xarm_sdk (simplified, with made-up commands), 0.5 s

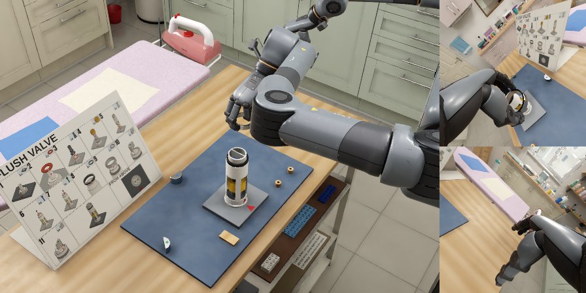R 557 -404 1094, 0 0 -100, 100 0 0, 96, tips 17 -13 122, 29 106 123, 6 107 125, -18 107 121. L 552 -20 1104, 1 0 -100, -33 -94 0, 53, tips 17 -12 124, 27 -82 124, 6 -82 125, -14 -43 58. Base. Camera 143 916 1940, 34 -65 -68, -89 -45 0
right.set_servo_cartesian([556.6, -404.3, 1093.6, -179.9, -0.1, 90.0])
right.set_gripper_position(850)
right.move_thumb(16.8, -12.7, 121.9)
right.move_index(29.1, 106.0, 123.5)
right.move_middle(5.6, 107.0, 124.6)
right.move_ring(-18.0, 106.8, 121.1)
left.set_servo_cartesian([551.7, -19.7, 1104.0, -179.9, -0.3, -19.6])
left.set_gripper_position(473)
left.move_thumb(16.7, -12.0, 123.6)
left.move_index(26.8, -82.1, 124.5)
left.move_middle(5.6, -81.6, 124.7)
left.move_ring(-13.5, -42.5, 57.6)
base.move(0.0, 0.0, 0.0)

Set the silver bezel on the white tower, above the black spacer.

right.set_servo_cartesian([556.5, -404.3, 1094.0, -180.0, 0.0, 90.0])
left.set_servo_cartesian([528.3, 62.0, 1083.7, -179.8, 0.4, -4.9])
left.set_gripper_position(334)
left.move_thumb(17.8, -20.1, 122.7)
left.move_index(26.8, -77.7, 124.4)
left.move_middle(5.6, -77.1, 123.7)
left.move_ring(-13.4, -42.3, 57.4)
